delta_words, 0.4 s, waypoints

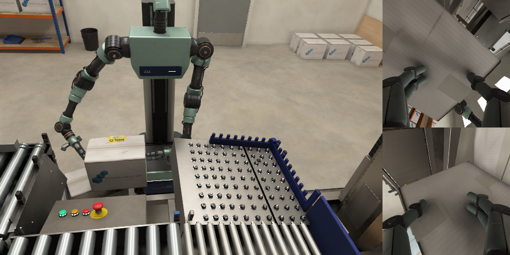R -563 1158 1132, 66 50 -56, -17 83 54, 76, tips 0 -46 146, 12 47 147, -12 48 146. L -188 1161 1169, -97 7 -21, 7 -82 -57, 78, tips 0 48 145, 12 -47 147, -12 -46 147. Camera 1613, 4 62 79, 100 -7 0

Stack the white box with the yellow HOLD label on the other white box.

R left 6 up 1 near 2 tipright 1 open 9t500494500i500503500m500502501 L left 15 up 4 near 1 tipleft 1 close 3t500499500i500500500m500503502
